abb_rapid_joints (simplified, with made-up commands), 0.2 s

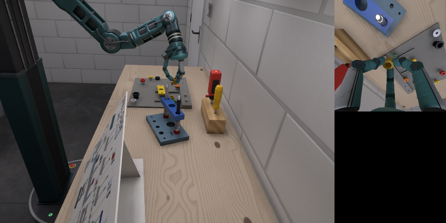R joints 1 36 82 -35 -96 -127, 589 -72 173, 0 0 -100, -42 91 0, 20, tips 0 -23 152, 13 7 152, -15 8 152. Torso joints 791. Base. Camera 499 -1008 547, 6 86 -51, 100 -4 4
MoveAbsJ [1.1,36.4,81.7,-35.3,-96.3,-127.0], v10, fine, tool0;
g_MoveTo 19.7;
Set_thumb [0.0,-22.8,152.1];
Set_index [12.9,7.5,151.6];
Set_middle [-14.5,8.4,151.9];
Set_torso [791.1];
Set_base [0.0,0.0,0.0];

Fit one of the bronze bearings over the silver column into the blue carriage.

MoveAbsJ [6.1,37.5,88.1,-35.3,-101.5,-133.6], v300, fine, tool0;
g_MoveTo 4.9;
Set_thumb [0.0,-14.1,148.8];
Set_index [4.9,2.5,147.6];
Set_middle [-4.7,2.5,147.0];
Set_base [0.1,0.0,0.0];
